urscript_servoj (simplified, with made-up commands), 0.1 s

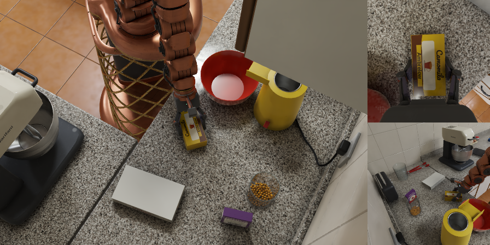R joints -11 5 -2 37 8 -4 4, 514 63 22, 52 1 -86, 2 -100 0, 64. Torso joints 574. Camera 1036 -93 1250, -41 10 -91, 26 97 -1
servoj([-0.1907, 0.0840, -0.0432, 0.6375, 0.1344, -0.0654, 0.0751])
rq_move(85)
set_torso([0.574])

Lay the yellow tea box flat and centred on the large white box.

servoj([-0.1831, 0.0697, -0.0443, 0.6304, 0.1274, -0.0419, 0.0691])
rq_move(92)
